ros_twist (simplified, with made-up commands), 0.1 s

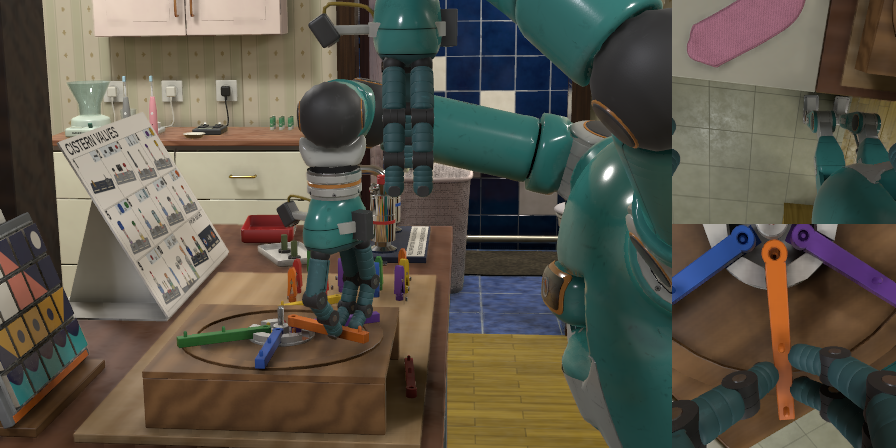R 418 64 111, -3 -5 -100, -57 -82 6, 6, tips 0 -12 145, 12 11 146, -12 11 146. L 344 296 324, 0 0 -100, 0 -100 0, 126, tips 0 75 145, 12 -74 147, -12 -74 147. Base. Camera 353 1223 466, 6 -98 -20, -100 -6 -2

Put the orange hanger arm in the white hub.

right_twist: {linear: {x: 0.005, y: 0.001, z: -0.022}, angular: {x: 0.00, y: 0.00, z: 0.00}}
right_gripper: {position: 0.000}
right_thumb: {thumb_x: 0.000, thumb_y: 0.000, thumb_z: 0.000}
right_index: {index_x: 0.000, index_y: 0.000, index_z: 0.000}
right_middle: {middle_x: 0.000, middle_y: 0.000, middle_z: 0.000}
left_twist: {linear: {x: 0.000, y: 0.000, z: 0.000}, angular: {x: 0.00, y: 0.00, z: 0.00}}
left_gripper: {position: 0.126}
left_thumb: {thumb_x: 0.000, thumb_y: 0.000, thumb_z: 0.000}
left_index: {index_x: 0.000, index_y: 0.000, index_z: 0.000}
left_middle: {middle_x: 0.000, middle_y: 0.000, middle_z: 0.000}
cmd_vel: {linear: {x: 0.000, y: 0.000}, angular: {z: 0.00}}
